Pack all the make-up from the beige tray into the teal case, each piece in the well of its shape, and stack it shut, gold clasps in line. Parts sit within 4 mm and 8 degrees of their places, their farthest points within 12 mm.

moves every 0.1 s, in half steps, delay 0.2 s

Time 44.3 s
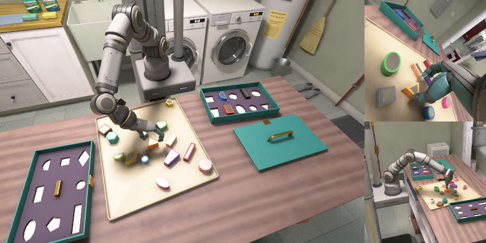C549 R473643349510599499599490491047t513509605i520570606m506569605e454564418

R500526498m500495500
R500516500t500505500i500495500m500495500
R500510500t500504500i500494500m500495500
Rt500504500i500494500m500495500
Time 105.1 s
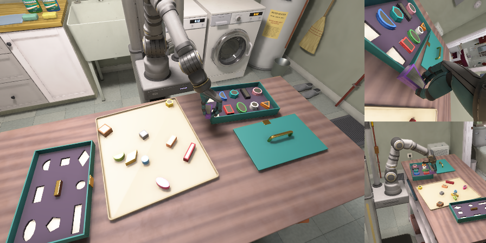C549 R532632377489596476599510495018t512522604i520553606m506552605e476547445

R535536541502478500500
R518530520
R508518508t503514497
hold
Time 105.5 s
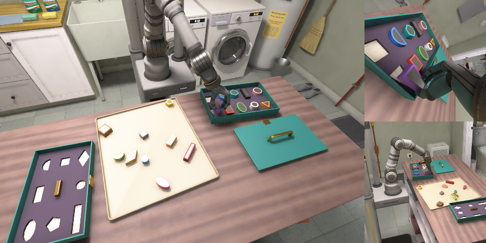C549 R542639387492597475599511511018t512522604i520553606m506552605e477547443

hold
hold
hold
hold
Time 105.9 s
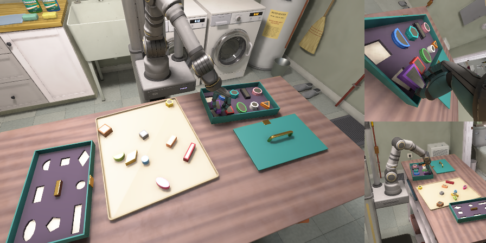C549 R542640387493597475599510512018t514522605i520554606m505552605e478548442

R498498499
R497498497
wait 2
Rt500514496m499495498
hold
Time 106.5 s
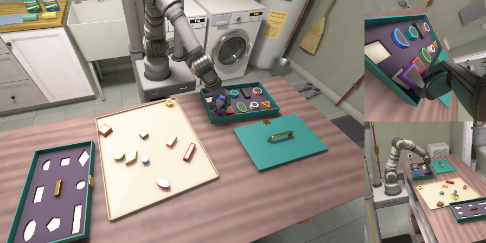C549 R542639387493597475599510512018t514522605i520554606m505552605e478548442

hold
R500502498502496500500
R501504498506494500500
R501508498506492500500
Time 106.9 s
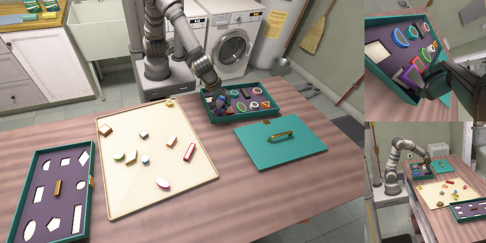C549 R542639387493597475599510512018t513522604i520554606m505552605e478548442

R501510498
R500514498
R500518498
R500522498502500500500
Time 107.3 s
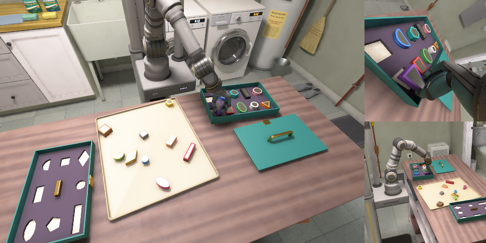C549 R542641387493597478598510515018t512522604i520554606m505552605e478549440

R500524500
R500524500
R498522500
hold
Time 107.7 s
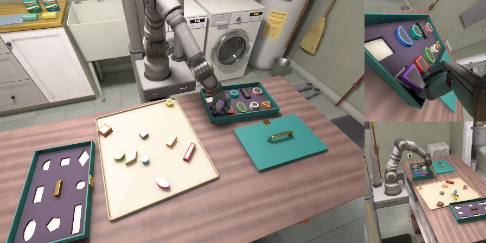C549 R542645387494597478598510516018t512522604i520554606m505552605e478550437

R498506499
hold
hold
hold
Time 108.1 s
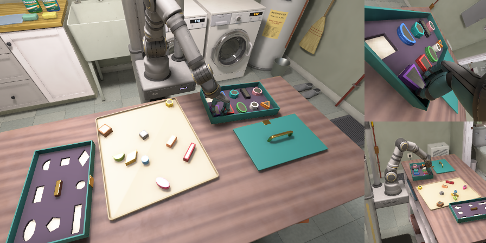C549 R542647387494597478598510516018t512522604i520554606m505552605e479550436

Rt501507498i500496499m500498499
Rt499500500i500499500m500499500
Rt500499500i500501500m500501500
Rt500499500i500502500m500502500
Rt500499500i500502500m500503500
Rt500498500i500503500m500503500
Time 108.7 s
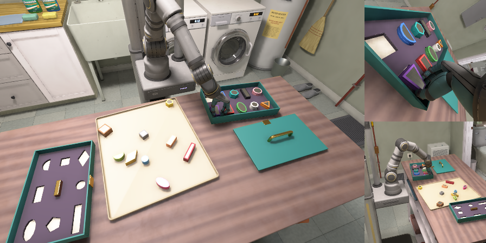C549 R542647387494597478598510516022t512520605i520555606m505553605e479550436

Rt500497500i500505500m500506500
Rt500499500
Ri500502500
R498488499m501501500
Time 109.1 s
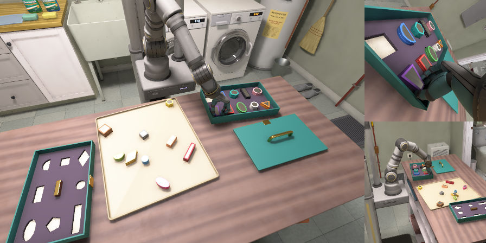C549 R542647387494597478598510516028t512518605i520559606m505558605e479550436

R498472499m501501500
R481458497500502500500t500494500i500506499m500507500
R458450496502508500500t500489500i500511499m500511500
R421454491506518499500
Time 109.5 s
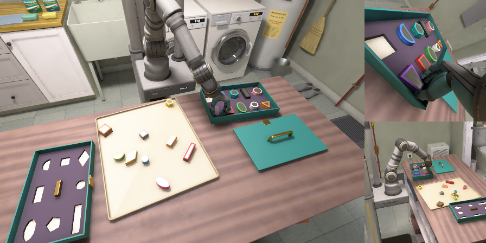C549 R542644387494597478598510516032t512517605i520562606m505562605e478549438

R390462489507528496500
R370474485511536495500
R362484485511540495500
R358494484511542495500
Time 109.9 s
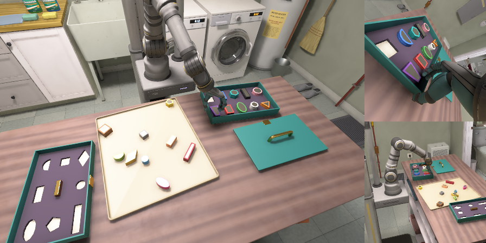C549 R527637385493598482600508503051t512508605i520571605m505571605e473546448

R356498485511542495500
R356504485511544493500
R356508485511544493500
R358512484510542491500
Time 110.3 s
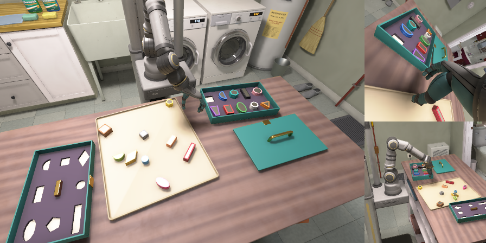C549 R506636383493599489598505482051t512507605i520571605m505571605e470544454

R358514486508542492500
R365518487508540492500
R375520488506538492500
R398518489507530494500
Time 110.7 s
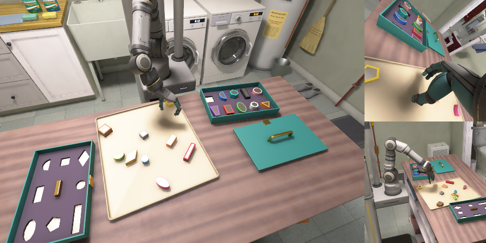C549 R483638381497600496591502459051t512507605i520571605m505571605e467544453

R424516492505522497500
R455510495
R479506497500506500500
hold
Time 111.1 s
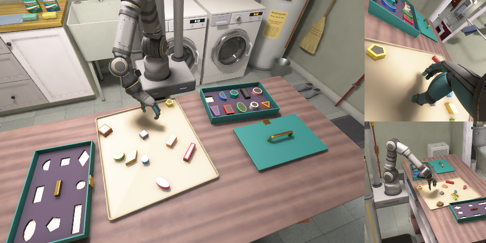C549 R466641380500600500583500444051t512507605i520571605m505571605e464545449

hold
hold
hold
hold
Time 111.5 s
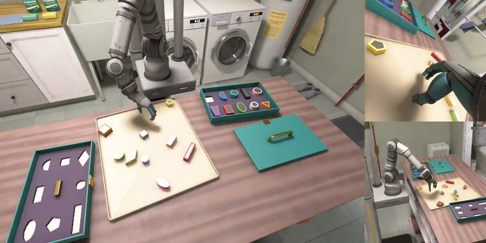C549 R465641380500600499582500443051t512507605i520571605m505571605e464545449

R502500500
hold
R502500500
R502500500
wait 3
B500498500
B500488500
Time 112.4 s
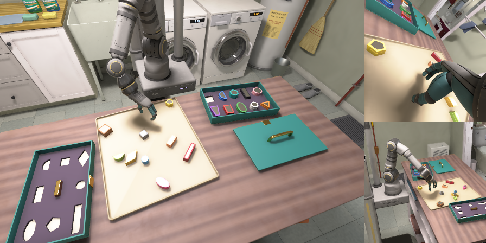C549 R465642380500600499582500443051t512507605i520571605m505571605e464545449

B500473499
B501458499
B501447499
B502440499
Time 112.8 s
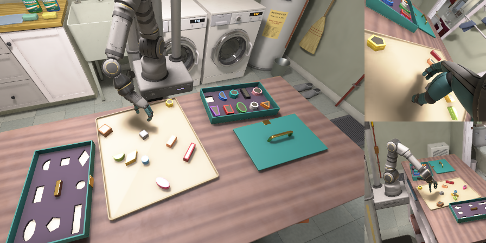C549 R456641377500600499582500443051t512507605i520571605m505571605e455545446

B501438499
B501441499
B501449499
B501462499
